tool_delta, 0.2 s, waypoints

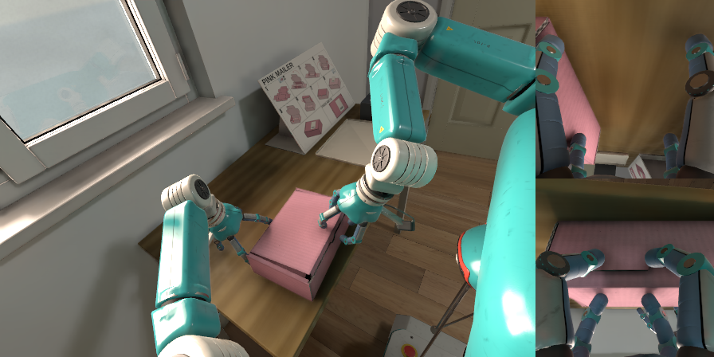R 67 448 376, -41 87 27, -90 -35 -26, 54, tips 0 -34 123, 33 0 123, 0 34 123, -34 0 123. L -159 491 413, 26 93 27, -94 31 -15, 126, tips 0 73 124, 73 0 123, 0 -73 123, -73 0 123. Base. Camera 1273, -13 61 78, 98 20 0

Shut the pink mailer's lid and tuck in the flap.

R504496511506506500499t500500501i500500500m500501501r501500500 L500500500t500500500i500500500m500500500r500500500
